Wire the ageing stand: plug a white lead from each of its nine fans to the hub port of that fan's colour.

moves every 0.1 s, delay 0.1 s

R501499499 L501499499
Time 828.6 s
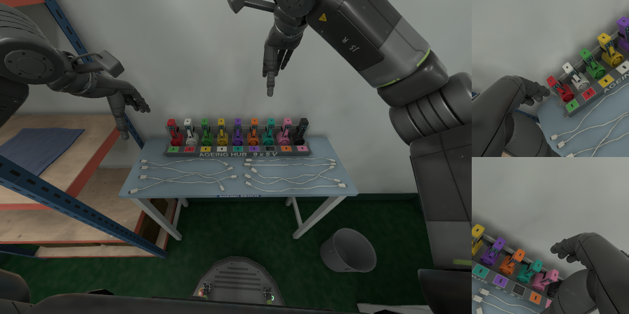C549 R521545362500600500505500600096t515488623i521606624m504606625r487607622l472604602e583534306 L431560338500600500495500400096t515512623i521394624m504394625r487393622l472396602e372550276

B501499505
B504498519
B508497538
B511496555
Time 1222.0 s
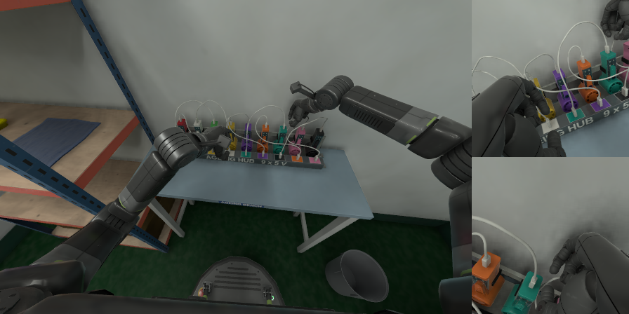C549 R554596385474597503512500599008t518530607i518563608m506543574r490540566l479539559e608551293 L492593343540590518489524404013t518473606i518433607m507457575r490460566l479461559e415607285

hold
R499484494503500500500t499497500i499504500 L486498495
R499470490505500499500 L473497490501499501500
R499463484506500499500t500497500e512484489 L466497487501499502500
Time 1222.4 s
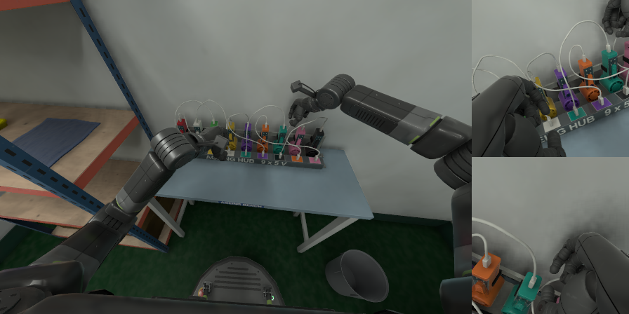C549 R554593383474596505512498599009t517530607i518565608m506543574r490540566l479539559e608550292 L489593342540590518489524404013t518473606i518433607m507457575r490460566l479461559e413607284

R498467480505499499500 L467497488501500502500
R499474472505500500500 L468498492501500502500
R498480465504500500500 L467500495
R498485457504500500500 L466501498501499502500
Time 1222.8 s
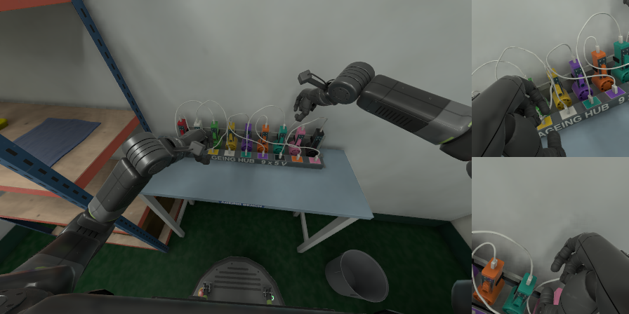C549 R554581375475596513512490599012t517528606i517567608m506543574r490540566l479539559e615545287 L476593339537591520489526404013t518473606i518433607m507457575r490460566l479461559e402605278

R498488453504499500500 L466501500
R499495450504499501500e523501468 L467501503501499502500
R502503451504500501500e521502466 L467502505e474487479
R505510454504500501500 L468503507501500501500
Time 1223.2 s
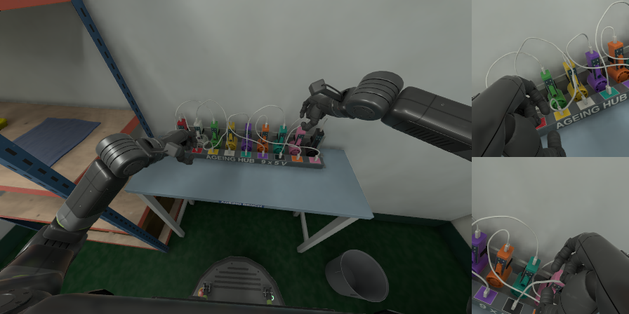C549 R553577356474595519511484598012t517528606i517567608m506543574r490540566l479539559e623544276 L463593339535591521489527404013t518473606i518433607m507457575r490460566l479461559e391601269

R508514458505499501500 L469502507501500501500
R512524463505499501500 L479503505
R515528468505500501500
R517531469504500501500
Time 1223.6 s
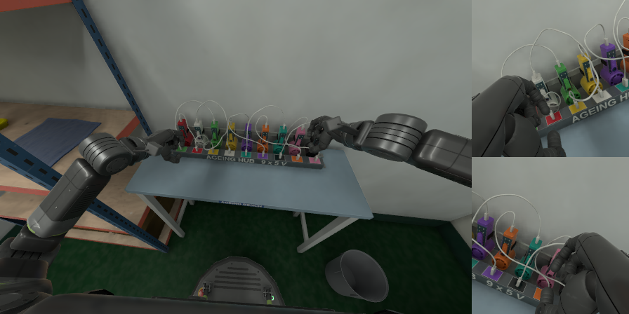C549 R557585341473593526511477597012t517528607i517567608m506543574r490540566l479539559e631548261 L452595342534591522489527404013t518473606i518433607m507457575r490460566l479461559e383597262

R517531471504499501500
R511521481
R504508492
L499500500
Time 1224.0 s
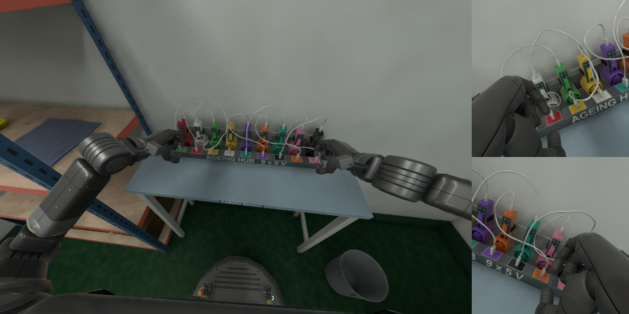C549 R562595332472591530511472595012t517528607i517567608m506543574r490540566l479539559e635551245 L452595342534591522489527404013t518473606i518433607m507457575r490460566l479461559e382597262

hold
R500499501500500500500
R500499501
hold
hold
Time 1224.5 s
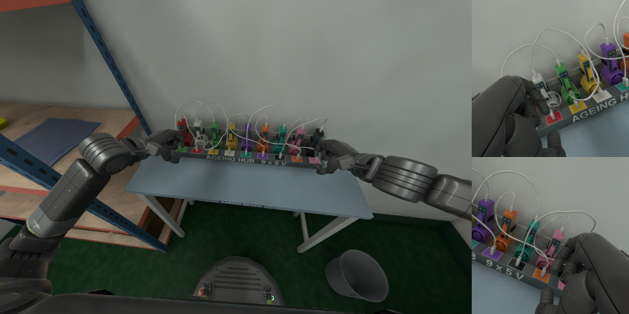C549 R562595332472591530511472595012t517528607i517567608m506543574r490540566l479539559e635551245 L452595342534591522489527404013t518473606i518433607m507457575r490460566l479461559e382597262

R501500502 L500500501
hold
L500500501
R500500500
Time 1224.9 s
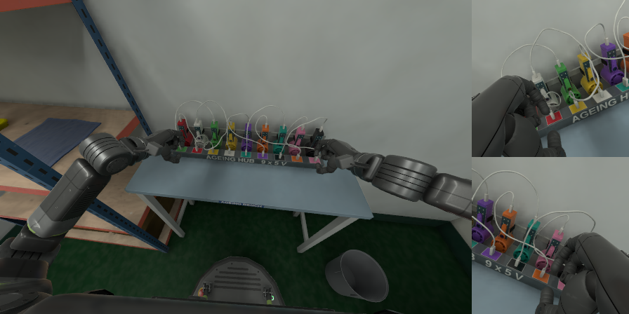C549 R563595332472591530511472595012t517528607i517567608m506543574r490540566l479539559e635551245 L452595342534591522489527404013t518473606i518433607m507457575r490460566l479461559e382597262

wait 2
R479493507496504500500t500504500i501495500
R457487514491507501500t500505498i501495498m500500499e482499566
R442483518489507501500t500502500i500498500m500500501e471495583
R442483519490507500500t500501499i500497499m499500500e461491580 L499500502500500500500
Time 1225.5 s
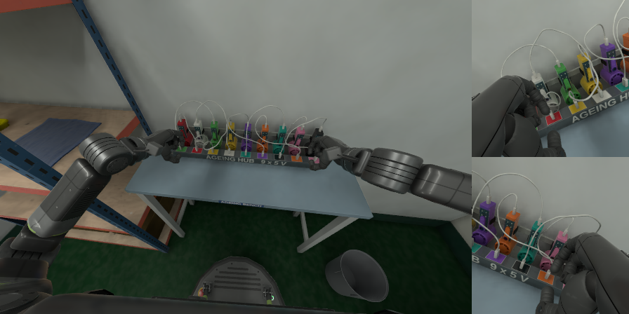C549 R555593335472592526516478596008t517530606i518563608m506543574r490540566l479539559e632552258 L452595342534591522489527404013t518473606i518433607m507457575r490460566l479461559e382597262

R443483518492506500500t501506497i501492497m500500498r500501498l500500498e456490572
R444482517494504500500t500500501i500499500m500501500r500500501l500500501 L500499499
R446483515496501499500t501504499i501496499m500500499r500500499l500500499
R447483516498498499500t499497502i499504502m500500502r500500501l500500501
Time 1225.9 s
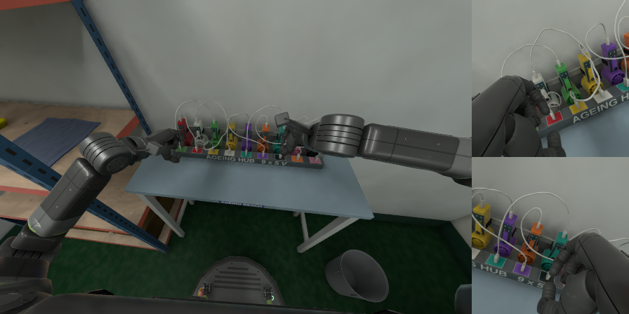C549 R533586341474595517524490597001t518535604i519558606m506543572r490540565l479539558e616547286 L453595342534591522489527404013t518473606i518433607m507457575r490460566l479461559e383597262

R450484520500497499500t500498501e454489535
R454486524501496499500e458490528
R461488530501496499500e462491522
R468491535500496500500e467495517
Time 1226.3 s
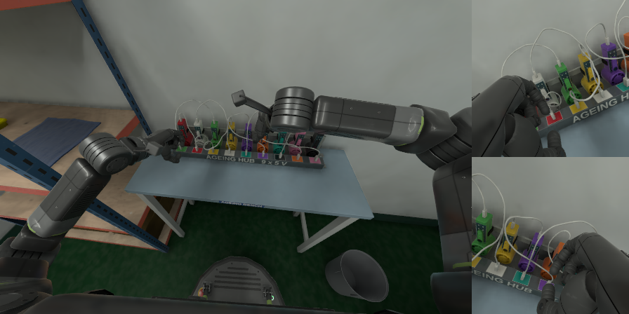C549 R512580349475596514520491597005t518532606i518562607m506543574r490540566l479539559e597543301 L453595342534591522489527404013t518473606i518433607m507457575r490460566l479461559e383597262

R476493540499496500500
R482495545498496500500
R488500548498497500500
R492504549498498500500
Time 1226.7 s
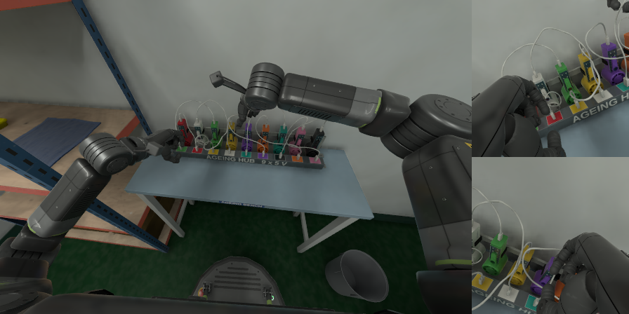C549 R501578365476596511515493599006t518532606i518562608m506543574r490540566l479539559e584542307 L453595342534591522489527404013t518473606i518433607m507457575r490460566l479461559e383597262

R496508544498498501500e475504508
R498512539497498501500
R501516532498499501500
R502521524498500501500
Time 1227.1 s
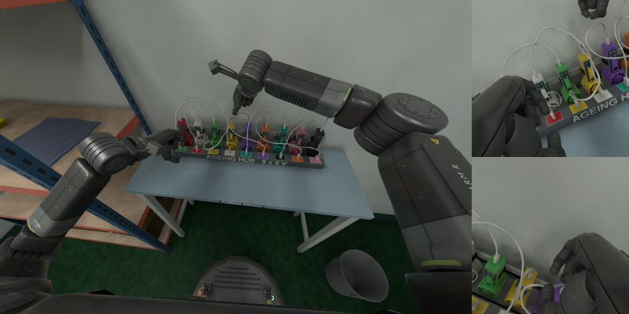C549 R497580383475597505512497599006t518532606i518562608m506543574r490540566l479539559e573543310 L453595342534591522489527404013t518473606i518433607m507457575r490460566l479461559e383597261

R503523517
R502525510499500500500
R502524505
R501523502
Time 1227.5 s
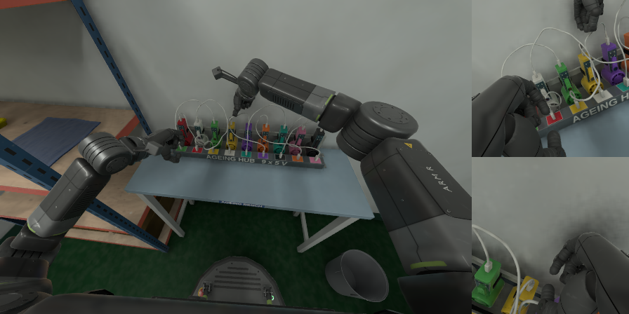C549 R497590390475597503511500599006t518532606i518562608m506543574r490540566l479539559e567549312 L453595342534591522489527404013t518473606i518433607m507457575r490460566l479461559e383597261

R502514500
hold
hold
R501498499
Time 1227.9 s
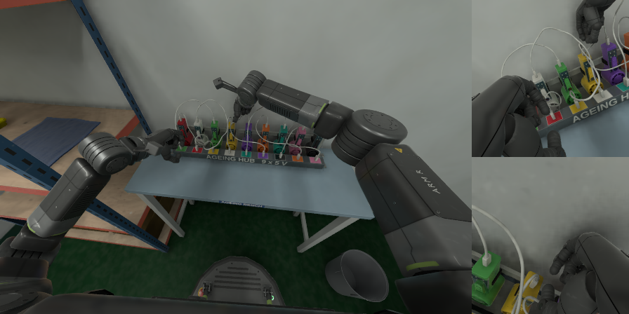C549 R498596391475597503511500599006t518532606i518562608m506543574r490540566l479539559e566552312 L453595342534591522489527404013t518473606i518433607m507457575r490460566l479461559e383597261

hold
R499500500501500504500
R495503499502500510500e507507499
R493506499502500514500
R491506499502500516500
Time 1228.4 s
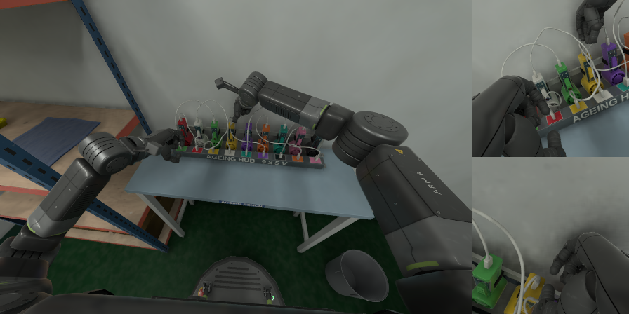C549 R497597391469595504511500599006t518532606i518562608m506543574r490540566l479539559e568554311 L453595342534591522489527404013t518473606i518433607m507457575r490460566l479461559e383597261

R494504499502501514500
R496502499
hold
hold
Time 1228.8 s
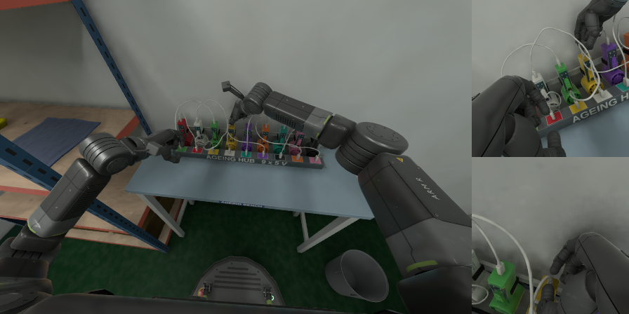C549 R493599391453588506512500599006t518532606i518562608m506543574r490540566l479539559e571559310 L453595342534591522489527404013t518473606i518433607m507457575r490460566l479461559e383597261

Rt500505500i501495500
hold
hold
Rt500500499i500499499
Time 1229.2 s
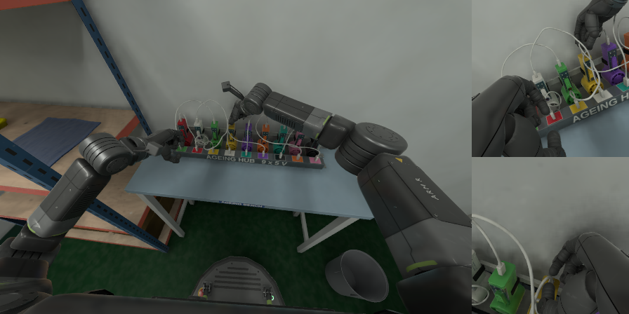C549 R493599392453588506512500599001t518535606i519559608m506543574r490540566l479539559e571559310 L453595342534591522489527404013t518473606i518433607m507457575r490460566l479461559e383597261

Rt500504497i500495497m500500498r500500498l500500499
Rt500501500i500499500m500501500r500500501l500500501
Rt500501499i501497499m500500499r499500500l501500500
Rt500499502i500502502m500500501r500500501l500500501
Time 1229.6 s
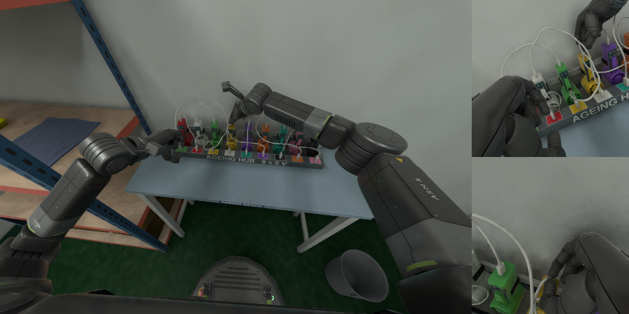C549 R493599392453588506512500599000t518538605i519556607m506544574r490540566l479539559e571559310 L453595342534591522489527404013t518473606i518433607m507457575r490460566l479461559e383597261

Rt500499500i500499500
Rt500503499i500497499m500500498r500500498l500500498
R501500499t499500500i499501500m500500501r500500501l501500500
R501502499m500500501r500500501
R500504498t499499501i499503501l500500501
R500506498t500499501i500501501
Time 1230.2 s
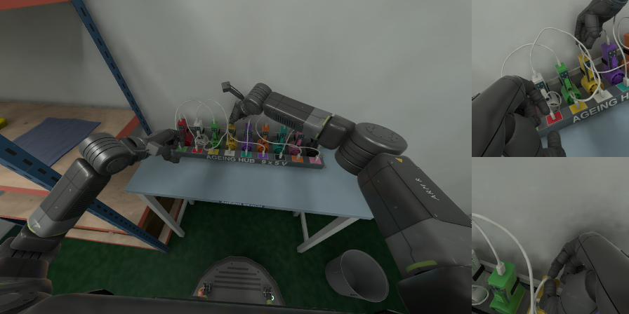C549 R493599392453588506512500599000t518538605i519556607m506543574r490540566l479539559e571559310 L453595342534591522489527404013t518473606i518433607m507457575r490460566l479461559e383597261

R501507499t500499502
R501510499t500498502
R501511499
R501511499
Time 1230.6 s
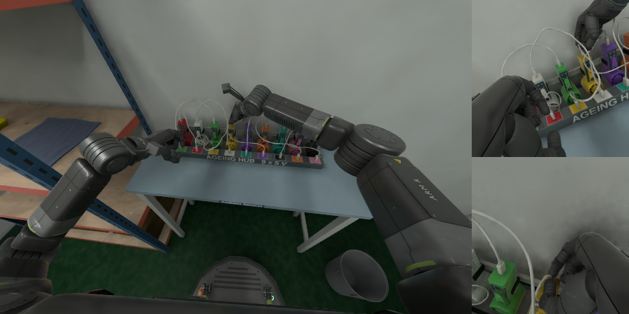C549 R492600392453588507512499599000t519538605i519556607m506544574r490540566l479539559e571560311 L453595342534591522489527404013t518473606i518433607m507457575r490460566l479461559e383597262

hold
R501511499t499500501i500498500m500500499r500500499l500500499
R501507499i500499500
R501500499t499497502i499502501l501500500
R503494499499500496500t499493503i499506501l500500501
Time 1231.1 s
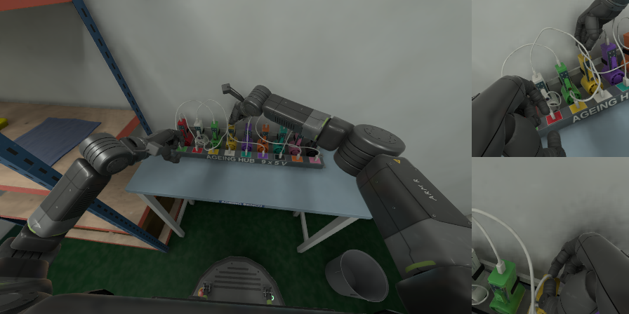C549 R493600392453588507512499599000t519538604i519556606m506544574r490540566l478539559e571560311 L453595342534591522489527404013t518473606i518433607m507457575r490460566l479461559e383597262

R507490499499500491500t499492503i499507501m500500501r500500501
R510488498498500486500t499493501
R512489497498500484500t499498500e489479504
R509491497499499487500t500500499e491482503
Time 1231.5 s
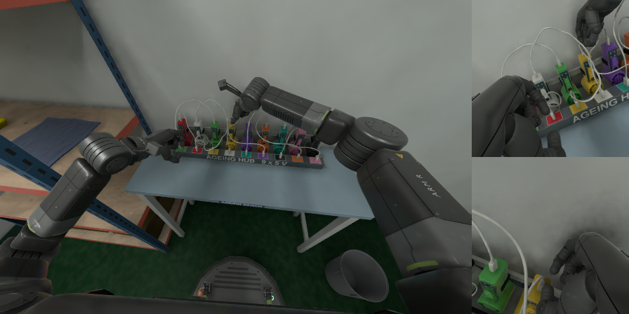C549 R496597391466594504512500599007t518530607i518562607m506544574r490540566l478539560e569556311 L453595342534591522489527404013t518473606i518433607m507457575r490460566l479461559e383597261

hold
hold
hold
hold
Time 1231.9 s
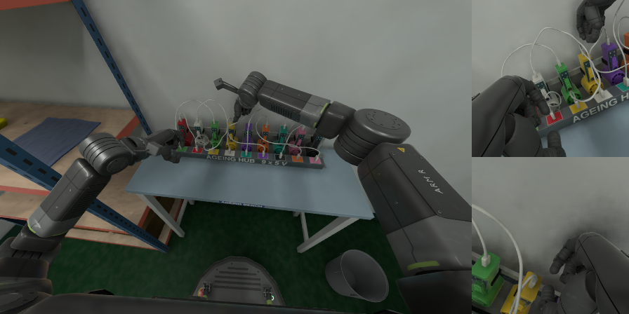C549 R498596391474597504511499599007t518531606i518563607m506544575r490540566l478539560e567552312 L453595342534591522489527404013t518473606i518433607m507457575r490460566l479461559e383597261

hold
hold
R501498498
R501498497
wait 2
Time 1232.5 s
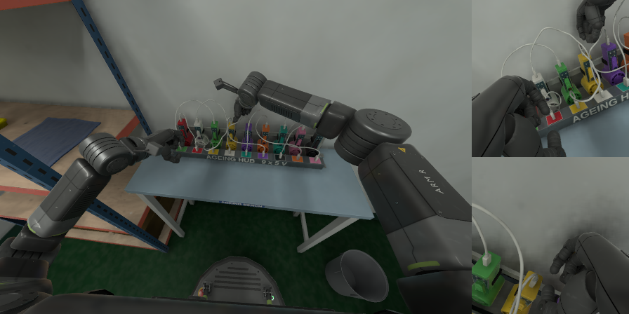C549 R498596391474597504511499599007t518531606i518563607m506544575r490540566l478539560e568552311 L453595342534591522489527404013t518473606i518433607m507457575r490460566l479461559e383597261

hold
R501483498t499496500i499504500
R501467494
R501458486502500500500t500497500
R502463477503500500500
